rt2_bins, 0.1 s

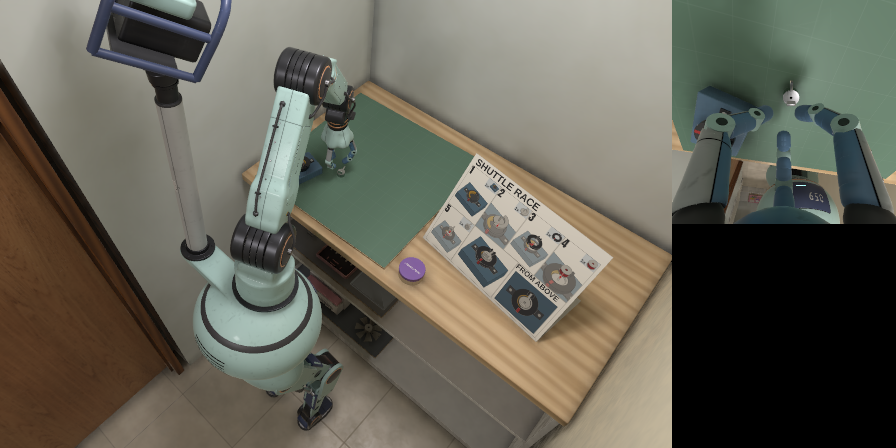R 425 190 80, -1 0 -100, -26 -97 0, 30, tips 0 -23 147, 20 11 147, -20 11 146. Base. Camera -386 -577 1281, 43 40 -81, 69 -73 0

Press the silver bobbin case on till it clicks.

0 129 126 125 128 128 128 200 128 128 128 128 128 128 128 128 128 128 128 128
